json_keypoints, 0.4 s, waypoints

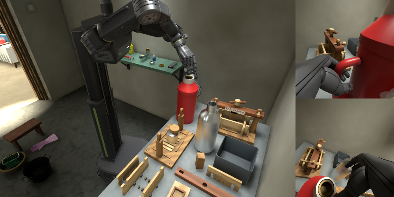R 511 -37 378, 11 4 -99, 74 -67 6, 52, tips 12 -5 105, 13 83 105, 5 37 62, -8 34 55, -18 33 50. L 544 51 142, -29 -69 -67, -92 39 0, 12, tips 12 -27 105, 18 -52 105, 3 -51 105, -10 -52 102, -23 -53 92. Base. Camera 553 -933 769, -25 79 -56, 96 27 -5
{"right": {"points": [497.7, -41.9, 497.5, 484.7, -12.6, 376.3, 538.0, -60.9, 380.4], "thumb": [12.3, -4.9, 104.6], "index": [12.6, 83.0, 105.4], "middle": [5.3, 36.7, 62.4], "ring": [-8.1, 34.2, 55.0], "little": [-18.1, 33.0, 50.2]}, "left": {"points": [578.6, 132.9, 221.9, 529.3, 56.7, 141.8, 558.4, 44.5, 141.7], "thumb": [12.3, -27.2, 104.7], "index": [17.6, -51.5, 105.3], "middle": [3.4, -51.2, 105.1], "ring": [-10.5, -51.7, 101.7], "little": [-22.7, -53.3, 92.1]}, "base": [0.0, 0.0, 0.000]}

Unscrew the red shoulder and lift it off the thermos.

{"right": {"points": [510.1, -28.8, 496.3, 495.2, 3.3, 376.1, 530.9, -59.3, 376.6], "thumb": [12.2, -4.7, 104.6], "index": [12.7, 83.6, 105.4], "middle": [5.4, 36.6, 62.0], "ring": [-8.1, 34.2, 54.1], "little": [-17.9, 33.0, 50.3]}, "left": {"points": [578.8, 132.8, 221.9, 529.7, 56.7, 141.7, 558.5, 44.6, 141.6], "thumb": [12.4, -27.0, 104.7], "index": [17.6, -51.1, 105.5], "ring": [-10.5, -52.3, 102.5], "little": [-22.6, -53.3, 92.1]}, "base": [0.0, 0.2, 0.000]}
